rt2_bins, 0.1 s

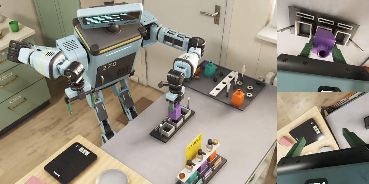R 403 -362 324, 0 0 -100, 0 100 0, 110. L 512 119 137, 0 -1 -100, -30 95 -1, 51. Base. Camera 1574 -738 1362, -67 40 -63, 55 83 -6

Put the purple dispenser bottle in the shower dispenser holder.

0 128 128 128 128 128 128 0 128 129 125 128 128 128 159 128 128 128
